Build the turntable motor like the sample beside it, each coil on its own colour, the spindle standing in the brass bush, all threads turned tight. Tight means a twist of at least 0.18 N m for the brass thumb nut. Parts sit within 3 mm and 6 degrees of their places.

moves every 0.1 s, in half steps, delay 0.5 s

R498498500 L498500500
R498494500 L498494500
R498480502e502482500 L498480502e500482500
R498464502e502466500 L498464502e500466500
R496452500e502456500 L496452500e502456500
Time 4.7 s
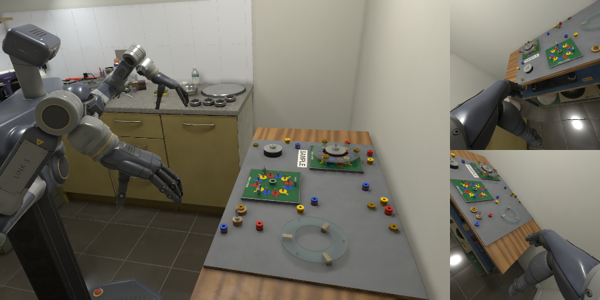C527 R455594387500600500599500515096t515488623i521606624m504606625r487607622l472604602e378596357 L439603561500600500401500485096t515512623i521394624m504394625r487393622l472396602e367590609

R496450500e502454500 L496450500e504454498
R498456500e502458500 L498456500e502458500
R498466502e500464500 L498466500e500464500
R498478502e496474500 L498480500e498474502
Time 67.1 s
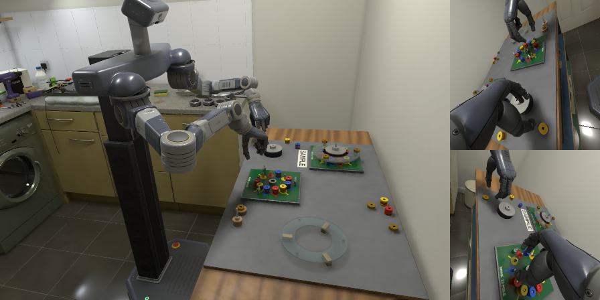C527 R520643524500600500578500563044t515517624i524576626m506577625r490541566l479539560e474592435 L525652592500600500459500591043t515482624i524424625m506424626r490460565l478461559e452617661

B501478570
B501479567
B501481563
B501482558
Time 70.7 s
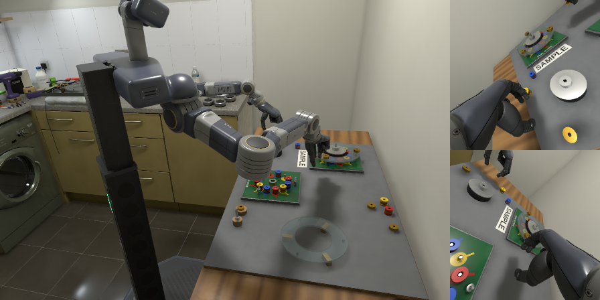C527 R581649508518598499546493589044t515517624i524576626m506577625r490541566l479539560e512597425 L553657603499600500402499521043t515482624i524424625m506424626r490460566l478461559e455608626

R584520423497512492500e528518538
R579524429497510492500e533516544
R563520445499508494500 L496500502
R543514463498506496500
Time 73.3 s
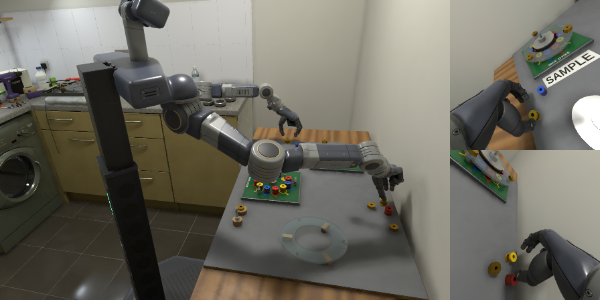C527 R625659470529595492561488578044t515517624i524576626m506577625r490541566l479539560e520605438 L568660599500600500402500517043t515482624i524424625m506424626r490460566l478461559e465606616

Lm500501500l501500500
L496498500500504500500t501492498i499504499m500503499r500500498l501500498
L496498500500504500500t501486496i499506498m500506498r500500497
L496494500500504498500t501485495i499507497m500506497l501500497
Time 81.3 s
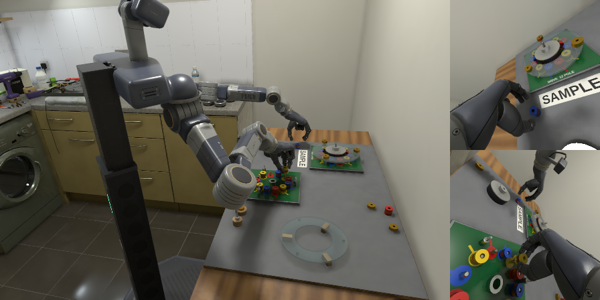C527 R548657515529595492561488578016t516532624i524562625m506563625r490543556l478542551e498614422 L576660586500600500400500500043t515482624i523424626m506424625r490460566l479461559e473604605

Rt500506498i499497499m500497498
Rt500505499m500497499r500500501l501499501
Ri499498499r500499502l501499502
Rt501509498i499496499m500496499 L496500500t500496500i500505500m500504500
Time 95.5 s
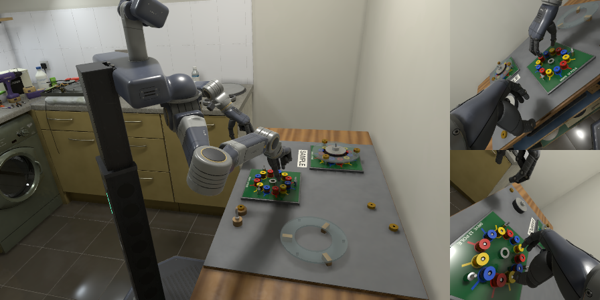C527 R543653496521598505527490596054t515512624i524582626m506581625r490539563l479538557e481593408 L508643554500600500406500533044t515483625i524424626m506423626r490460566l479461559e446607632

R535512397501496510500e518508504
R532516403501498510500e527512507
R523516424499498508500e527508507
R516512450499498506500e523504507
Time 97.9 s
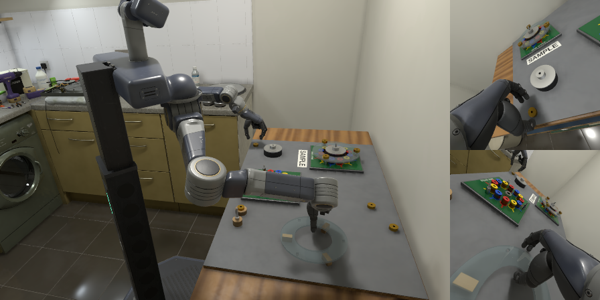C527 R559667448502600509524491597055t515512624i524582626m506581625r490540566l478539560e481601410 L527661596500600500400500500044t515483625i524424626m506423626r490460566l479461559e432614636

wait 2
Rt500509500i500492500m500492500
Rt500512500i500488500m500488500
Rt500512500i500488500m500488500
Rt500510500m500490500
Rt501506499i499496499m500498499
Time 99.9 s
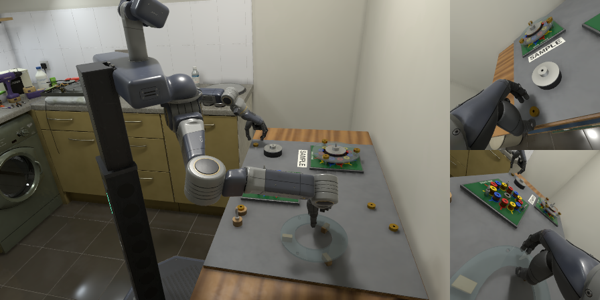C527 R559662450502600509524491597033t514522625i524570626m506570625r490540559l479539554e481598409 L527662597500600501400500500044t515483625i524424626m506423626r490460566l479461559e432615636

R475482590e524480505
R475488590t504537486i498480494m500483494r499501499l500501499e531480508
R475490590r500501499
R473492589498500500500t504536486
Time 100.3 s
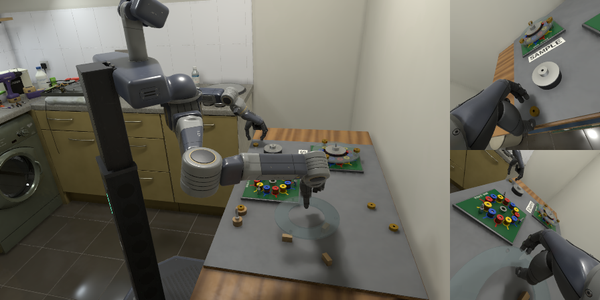C527 R555654465502600508525492597033t514522625i524570626m506570625r491541557l479540552e480593408 L527662597500600501400500500044t515483625i524424626m506423626r490460566l479461559e432614636

R473496589i497481494r500501499e550478518
R475500590e558472523
R475502590t504538485i497480494m499482493e565476530
R475504590t504540484i498479494m499481493e570478541
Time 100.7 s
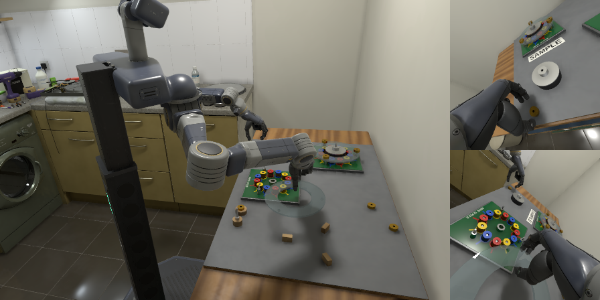C527 R550651485502600508525492597033t515522625i524570626m507570625r490542556l478541551e485589409 L527662597500600501400500500044t515483625i524424626m506423626r490460566l479461559e432614636

R476508584500500500500t504541483i498479493e571476547
R477510574e566472550
R483508560t505540484
R485508542
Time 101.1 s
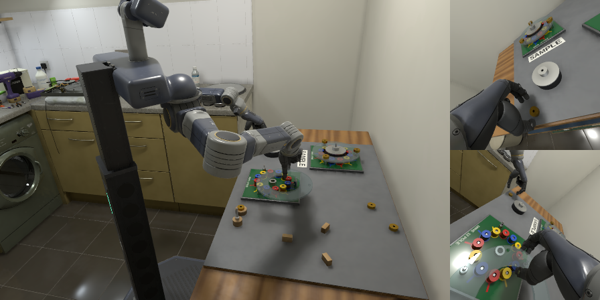C527 R545652505502600507524493597033t515522624i524570626m507570625r490543556l478541551e498583414 L527662597500600501400500500044t515483625i524424626m506423626r490460566l479461559e432614636

R491504525
R495502509t505539485i497480494m498482493
hold
hold
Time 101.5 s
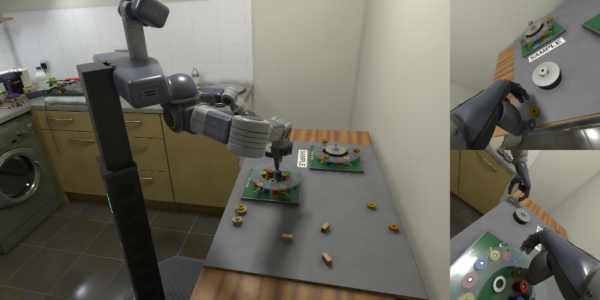C527 R541654522502600507524493597033t514522624i524569625m507570625r490543556l478541551e511578424 L527662597500600501400500500044t515483625i524424626m506423626r490460566l479461559e432614636

R498498500498500500500t505537486i498481494
R498498500t505538485i498480494
hold
Rt504540484i497480494
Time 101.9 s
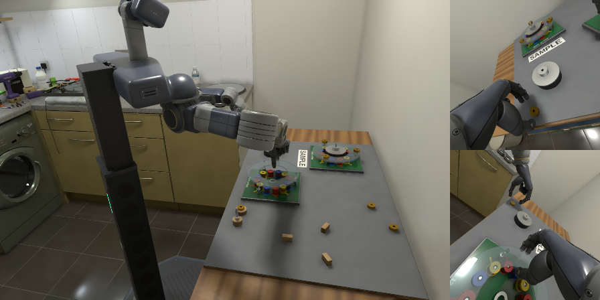C527 R540655525502600507524493597033t515522625i524570625m506570625r490543556l478541551e514577426 L527662597500600501400500500044t515483625i524424626m506423626r490460566l479461559e432614636

hold
R498498500 L496506500t500496499i499503499m500502499
R498502500498498502500 L496522500498500500500t501484497i499509498m500508498r500500498l500500499
R498506500 L498532500t500496499i500503499m500502499r501500500l500501500
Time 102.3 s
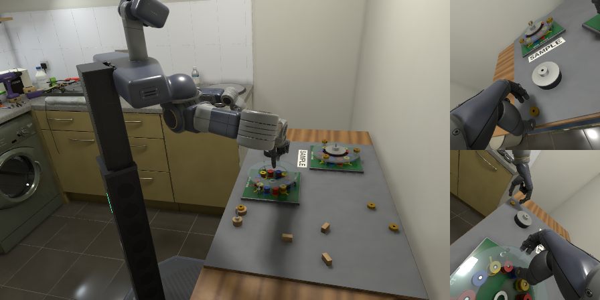C527 R540655525502600506524494597033t515521625i524570626m505570625r490543556l478541551e514577427 L527662597500600501400500500044t515483625i524424626m506423626r490460566l479461559e432614636

R498506502498500502500 L498532500t501485497i499508499m500508498r500500498l500500499
L498522500t499506501i500498501m500499501r500500501l500500501
R498500500 L498510500
R498498500498500500500 Lt499509502
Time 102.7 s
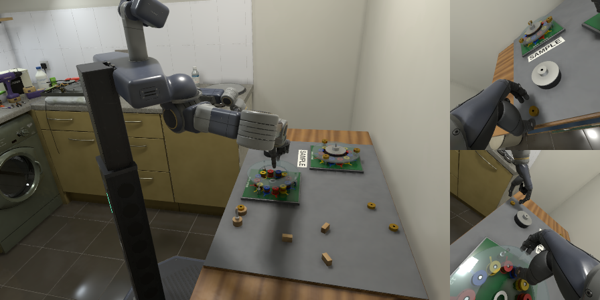C527 R540655525501600506524494597033t515522625i524570626m505570625r490543556l478541551e514577427 L527664597500600500400500500036t515478624i523427625m506426625r490460566l479461559e431615635

hold
hold
hold
R496502500
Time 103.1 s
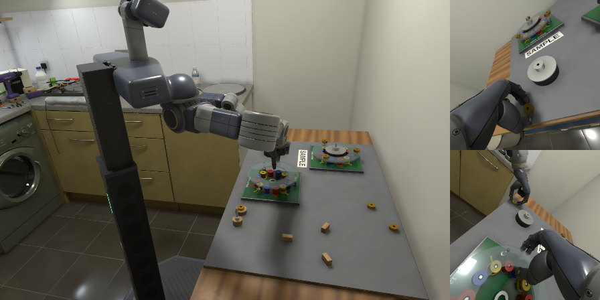C527 R540657525501600505524495597033t515522625i524570626m505570625r490543556l478541551e515578427 L527669597500600500400500500031t515475623i523430625m506429625r490460566l478461559e431618634

R496508500500498502500
R496510500
R498508500
R498504500
hold
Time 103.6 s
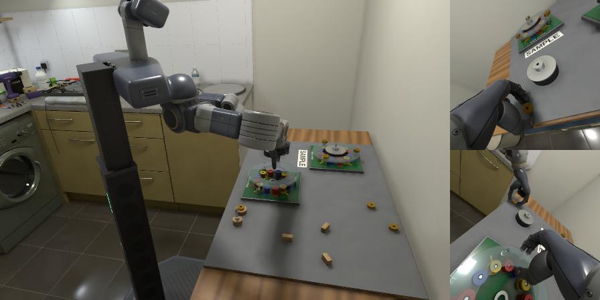C527 R540657525501600505524495597033t515522625i524570626m505570625r490543556l478541551e515578428 L527669597500600500400500500036t515479624i523428625m506428625r490460566l478461560e431618634

hold
hold
hold
R498508500
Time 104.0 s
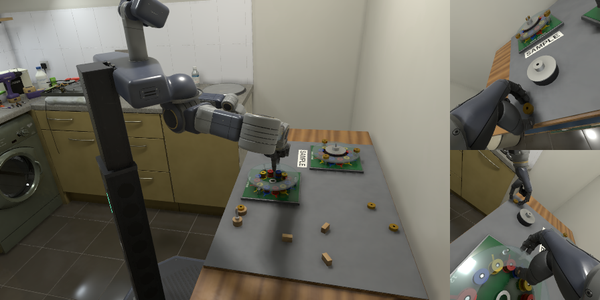C527 R540659525500600505523495597033t515522625i524570626m505570625r490543556l478541551e516580428 L527669597500600500400500500036t515479624i523428625m506428625r490460566l478461560e431618634

R498516500
R496512500
Rt503539484m500482493
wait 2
R498498500500502498500t501521494i499489497m500491497 L498498502500498500500t500494500i500505500m500508500
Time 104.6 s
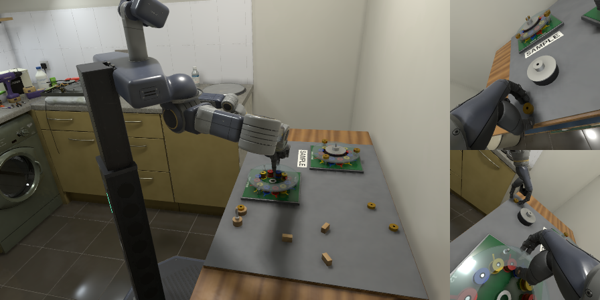C527 R540661525500600505523496597033t515522625i524570626m505570625r490543556l478541551e516581428 L527669597500600500400500500036t515479624i523428625m506428625r490460566l478461560e431618634

R500498500500504498500t501500500i500499500m499500500 L498498502500496500500m500510500
R498498500500504500500t500499500i500502500m500501500e505490507 L498498500500494500500i500505500m500505500
R496498502498504502500t500498500i500503500m500503500 Lt500496500i500505500m500504500
R498498502498504500500t500498500i500504500m500504500 L498500500500496500500t500496500i500505500
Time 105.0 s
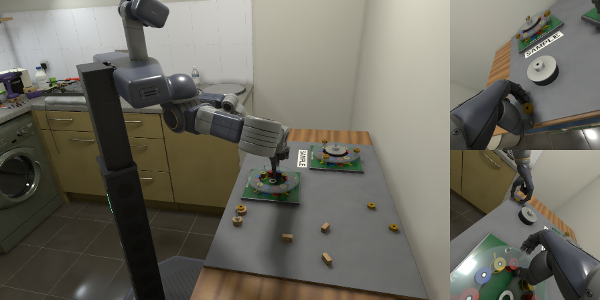C527 R540662525500600505523495597033t514522624i524570626m506570625r490543556l478541551e516582428 L527669597500600500400500500036t515479624i523428625m506428625r490460566l478461560e431618634

R498498500500504500500t501493500i500507500m500508500r500499502l500499501 L498500500500494500500t500496500
R496498500500504500500t501492500i500509500m500509500r500498506l501498505 Lt501496499i500502499m500502499r500500499
R498498500500504500500t501495500m501506500r500498506l501498505 L496496498500496500500t502490497i499504498m500504498r500500497l501500498
R498500500500504500500r500497504l501498504 L497476494t502484495i499507498m500507497e510486503
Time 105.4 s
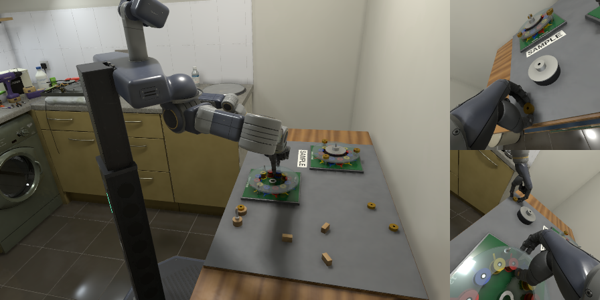C527 R540662525500600505526496596038t514518625i524572626m506572625r490543556l478541551e516579429 L527669597500600500400500497023t515473624i523434625m506436625r490460566l478461560e431618634

R498496500500506500500t500501500i500501500r500500504l500500504 L498454482r500500497l501500497e517476506
R496478500 L500436452t501490497m500505498r500500497l501500497e534474500
R502458496r500501503l500500503 L501430422t501491498r500500497e556474489
R527452477500504498500r500500502 L502440400r500500497l500500498e569478476
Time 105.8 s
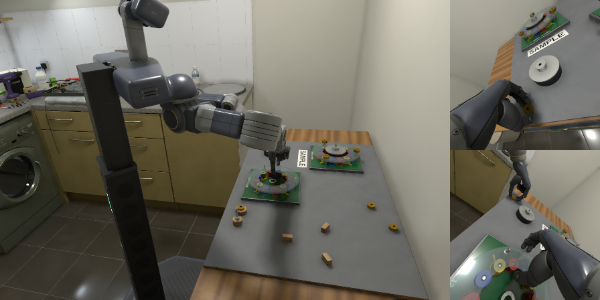C527 R540661525500600505529496596053t515512625i524580626m506580625r490541559l479540554e517579429 L527669597500600500400500493019t515471624i524436625m506438625r490460566l478461560e431619634

R556456454498510500500 L503456388t501489497m500505498r500500497l500500498e579484463
R578470437498516500500 L504472382t501489497i499506498m500504499l500500498e582488452
R589482430498520500500 L503482377500498500500t501488497i499507498r500499497l500499498e582490441
R593492429498522500500 L503492377t502487496m500505498l500499498e579494429
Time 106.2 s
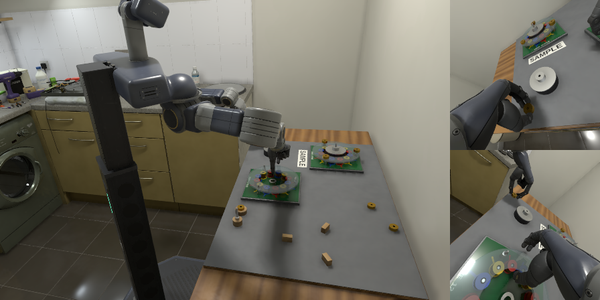C527 R540657525500600505532496595054t515512625i524582626m506581625r490541565l478539559e516575428 L527656587500600499400500492017t515470624i524436625m506439625r490460562l479461556e439613633

R593500427498520500500 L502500379t502490497i499506498m500504498e574496420
R591504426498520500500 L502510383r500499499l500499499e565500415
R591506428498522500500 L501516391t501491498l500499499e552504416
R591510428498522500500 L498520417500498498500t501490498r500499499e536504432
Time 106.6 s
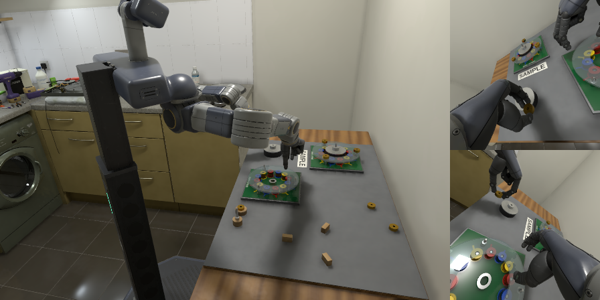C527 R557650512501600503542497591054t515512625i524582626m506581625r490540566l478539560e509575422 L528649561500600500400500492017t514470624i524437625m506439625r490460558l479460553e456610623

R591514430498522500500 L499518445r499498499l500499499
R591516432498520500500e525530523 L499510476
R591520430498520500500e534528532
R587526432498520500500 L496498502
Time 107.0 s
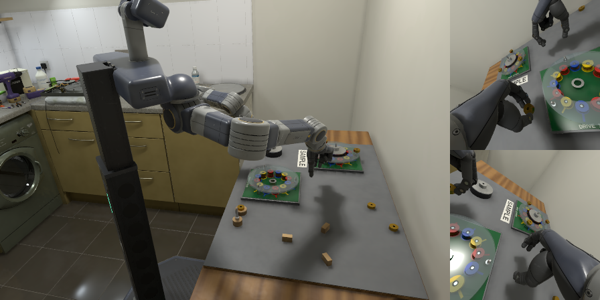C527 R575651498501600502554498584054t515512625i524582626m506581625r490540566l478539560e508579421 L529651538500600500400499491017t515470624i524437625m507439625r490459557l478459552e468610609

R580528437496518500500
R560526451498514500500
R538520468498510498500 Li499505499m500503499
R518508484
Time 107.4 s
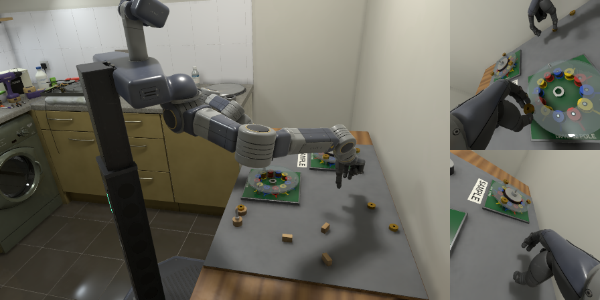C527 R599655480500600501568499573054t515512625i524582626m506581625r490540566l478539560e514587426 L530654527500600500400500490017t515470624i524437625m506439624r490457556l478458551e474610598

hold
Lt501492497
Lt501492498m499503499
Lt501493498
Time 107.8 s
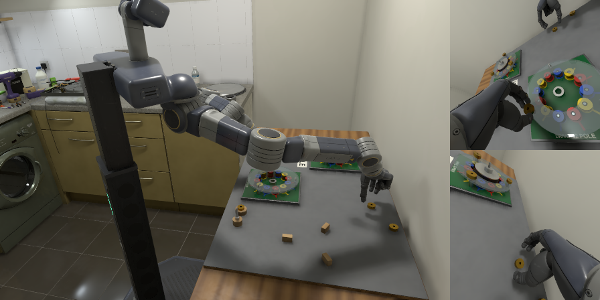C527 R613662469499600501576500565054t515512625i524582626m506581625r490540566l478539560e521594434 L530654527500600500400500490017t515470624i524437625m507439625r490457556l478458551e474611598

Lt502491498
hold
Lt502489497i499507498m500504499
Lt501490497
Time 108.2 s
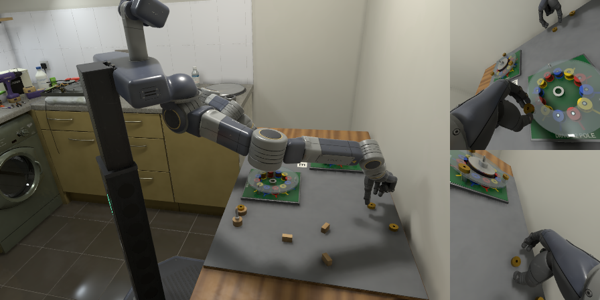C527 R614662468500600500576500565054t515512625i524582626m506581625r490540566l478539560e521595435 L529654527500600500400500491018t515470624i523436625m507439625r490457556l478458551e474611598

hold
hold
R496496502
hold
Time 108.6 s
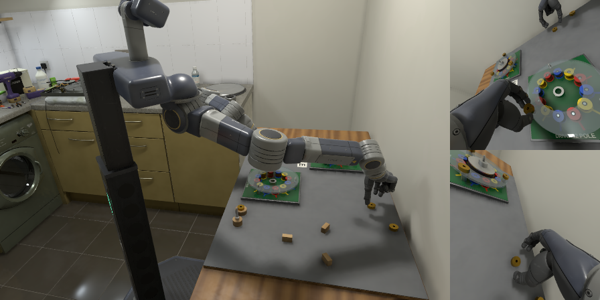C527 R614662468500600500576500565054t515512625i524582626m506581625r490540566l478539560e521594435 L530654527500600500400500491017t515470624i523436625m506439625r490457556l478458551e474611598

hold
hold
L498504502
L498510502t501491498
L498512502
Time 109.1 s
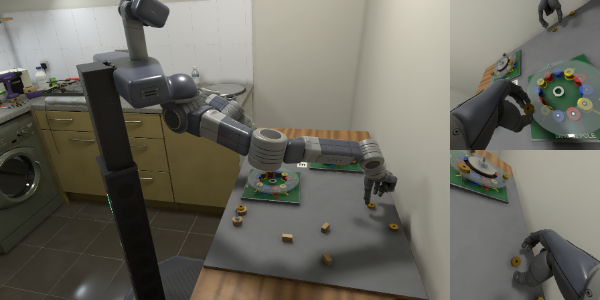C527 R614661468500600500576500565054t515512625i524582626m506581625r490540566l478539560e521594435 L530654527500600500400500491017t515470624i523436625m506439625r490457556l478458551e474611598

L498512502
L496508502
hold
Lt501491498i500505499m500502499
hold
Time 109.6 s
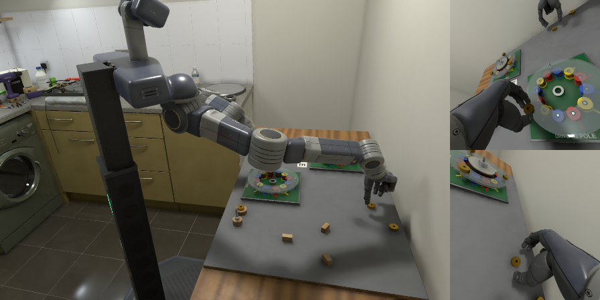C527 R614661468500600500576500565054t515512625i524582626m506581625r490540566l478539560e521594435 L530656527500600500400500491017t515470624i523437625m506439625r490457556l478458551e473612598

Rt500504500i500496500m500496500 L498500500500506500500
R496502502t500505500i500495500m500495500 L498500500500534500500t501492498
R498508502i500495500m500495500 L498500500500564500500
R498512502t500504500i500494500m500495500 L496500502500582500500e477486554
R498512502t500504500m500496500 L496500500500590500500t501493498e484470550
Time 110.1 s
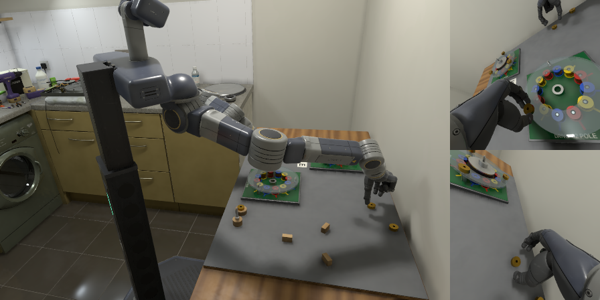C527 R614661468500600500576500565054t515512625i524582626m506581625r490540566l478539560e521594435 L530657528500600500400500490017t515470624i524436626m506439625r490457556l478458551e473612599

R498512500t500504500 L496500500498586500500t501492498i499506498
R498512500t500504499i500497499 L496500502498580500500t501491498i499507498m500503499
R496512502t500502500i500499500 L496500502500578500500t502489498m500504499
R496510502 L496500502500578500500t502489497i498508497m500505498
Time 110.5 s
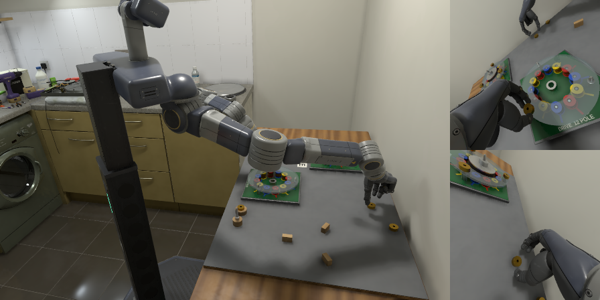C527 R614663468500600500576500565043t515517625i524576626m506575625r490540566l478539560e521596435 L530657528500600500405500532017t515470624i524436626m506439625r490457556l478458551e469611607

R496508502i500501500e505500507 L496500502500580500500
R498506502 L496500502500586500500t501491498i499507498m500504499
R498504502 L496500502500594500500i499508498e540486432
R496502502 L494500501500598500500t501488496i499510497m500505498
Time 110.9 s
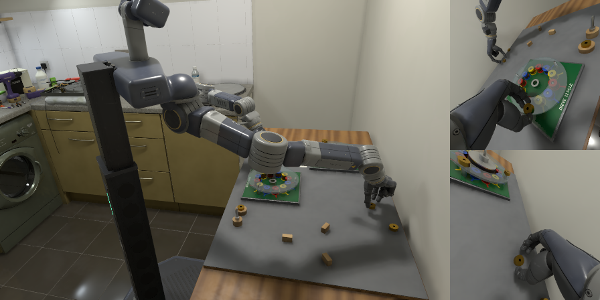C527 R614667468500600500576500565035t516522624i524571625m506573625r490540566l478539560e521598436 L530657528500600500442500581017t515470624i524436626m506439625r490457556l478458551e468608611

L494500501500596500500t501489497
R496498500 L496500502500588500500t501490497i499508498
L496500503500578498500
L494500503500550498500t502491498m500503499
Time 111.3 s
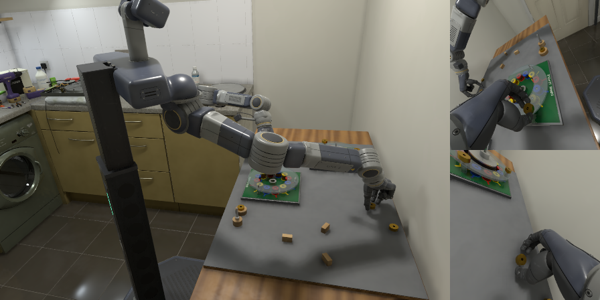C527 R614669468500600500576500565036t515521625i524572625m506573625r490540566l478539560e522598437 L530657527499600500503500600017t515469624i524436625m506439625r490457556l478458551e474607601

L494500503500520500500t501493498i499506498
Lt502492498
Lt502490497i499506498
Rt500503500i500498500m500498500 Lt502491498
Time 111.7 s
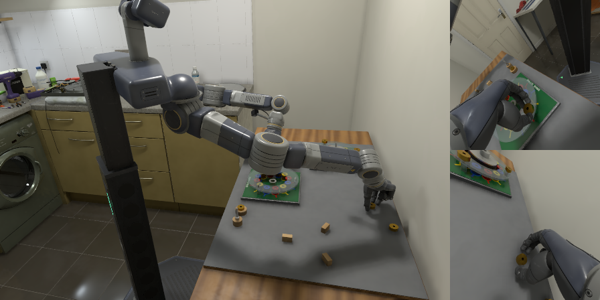C527 R614669468500600500576500565036t515521625i524572625m506573625r490540566l478539560e522598437 L530657527499600500559501581017t514470624i524436625m506439625r490457556l478458551e481602584

Rt500506500i500490500m500490500 L496500503502496500500t501496499i500502499m500501499
R496496502500498500500m500490500 Lt500501500i500499500m500499500
R496496502500496500500t499505500i500495500m500495500 L495500505500494498500t500502500i500498500m500498500
R496498502500494500500t499505500i500498500m500497500 L496498503500494498500t500503500i500497500m500497500
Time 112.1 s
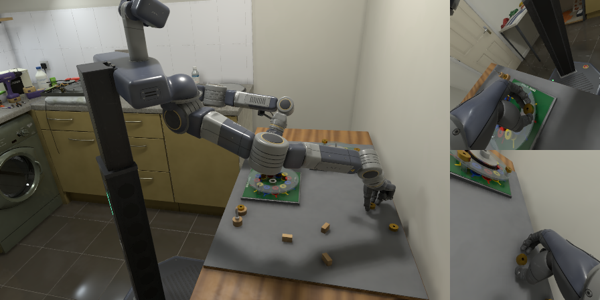C527 R614669468500600500576500565036t515521625i524572625m506573625r490540566l478539560e522598437 L530657527499600499571501571017t514470624i524437625m506439625r490457556l478458551e483599574

R496498502500494500500t500504499i499498500 L493480505500494500500t500504500i500496500m500496500
R496498502500496500500t501510497i499495499m500495498r500500498l501501498 L493460505500490500500t500510500i500490500m500487500r500501504l501501503e501482528
R496498502500496500500t502516495i499492498m499492497r500500497 L488452513500474500500t501509500m500487500l500501503
R496498502500496500500m499492496l501501497 L479454524500454500500m501491500r500502507l501502506
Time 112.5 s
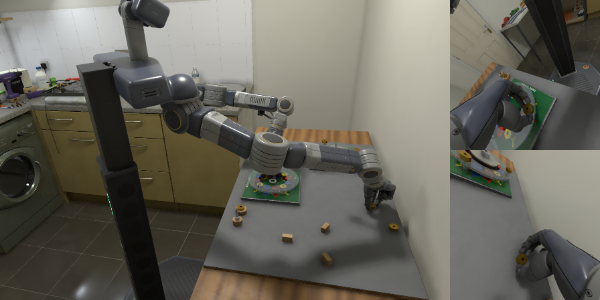C527 R614669468500600500575500566022t515527625i524564625m506564625r490540566l478539560e522598437 L530657527500600500569501572020t514472624i524435625m506438625r490457556l478458551e482600575

R493484505500496500500t502516495i499491497m499490496r500500497 L474464531500442500500l500501503
R487462508500494500500t501513496i499492498m500492497r500500497l500500498 L470472533500436500500i500499500r500499503l500500503
R468440516500484500500t501511497i499494498m500493498l500500498 L470478529498434500500r500500502l500500502e448518594
R442428527500470500500m500494498r500500497l500500498 L470484529498434500500r500500502e446514584
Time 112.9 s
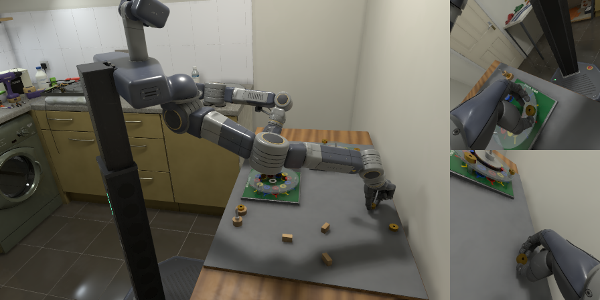C527 R614669468500600500573500568019t515529624i524563625m506563625r490540565l479539559e522599438 L529652528500600500564500577035t514478624i524428625m506429625r490458558l478459552e482598580

R420432543500458500500l500501498 L468488528500434500500e445510574
R407446553500448500500t501513497m500493498r500501497l500501498 L468492530500434500500l501500501e446504566
R398464558500442500500t501514496i499494498m500493497l500501498e479486475 L472494531500434502500r500501501e447498558
R394478562502440500500t501515496i499493498m500492497r500501498l500501498e484494484 L474494531500434502500e452494549
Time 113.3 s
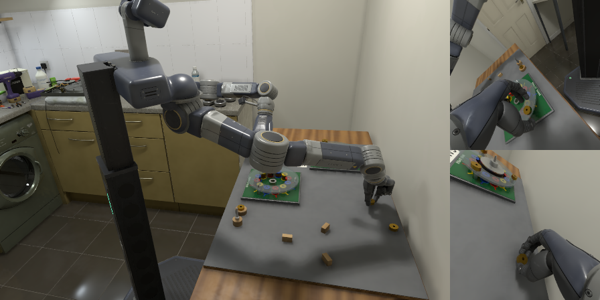C527 R611662470500600500568500574018t515529624i524562625m506562625r490540561l479540555e521595435 L524644536500600500518500598044t515483624i524424625m507423625r490459563l478460557e472602608

R394488562502440502500t501514496e489502491 L472496531500434500500l500501501e452490545
R394496562500438502500i499494498m500493497r499501499l500501499e496506498 L470498531500434500500
R396506560500440500500t501513496e502508502 L472498531500434502500
R401516556502444502500t501512497r500501499e505514507 L472500531500434502500
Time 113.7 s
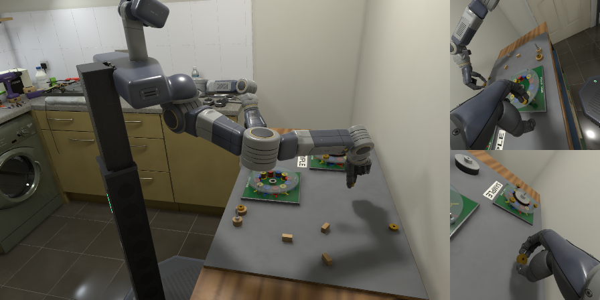C527 R592651481501600499536500593018t515529624i524562625m506562625r490541558l478541553e514589427 L518643542500600500467500595044t515483624i524424625m507423625r490459565l479460559e459603623

R420520547502454502500i499495499r500501499e509518511 L474502529500440500500
R444518533500468500500m499494498e509516511 L479502524500448500500
R468512518500484500500e505510507 L486502514500466500500
R485504506500494502500t501508498i499497499m500496498e507502507 L493502507500486500500
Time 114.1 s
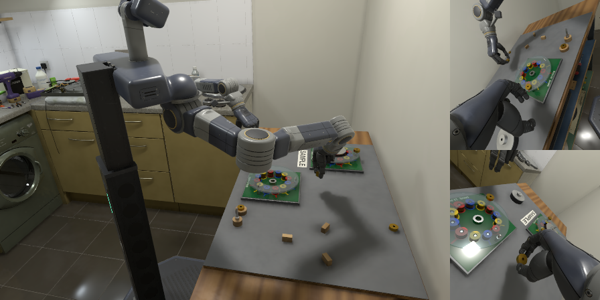C527 R569650494501600499491501600018t515529624i524562625m507562625r490542557l478542551e512590425 L512642549500600500426500567044t515483624i524424625m507423625r490460566l478461559e450601632

L498500502
Rt501507498m500496498
Rr500500501
Rt500508498i499496499
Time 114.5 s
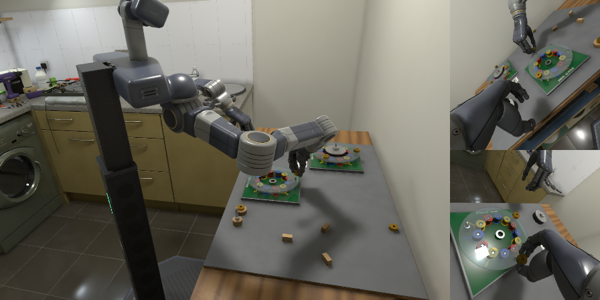C527 R556654502501600500466500594018t515529624i524562625m506562625r490543556l478542551e513593426 L508643554500600500406500535044t515483624i524424625m507423625r490460566l478461559e447601633

Rt501510498i499495499m500495499
Rt501511497m500494498r500501499
Rt501512497i499494498
Rt501510497i499495498
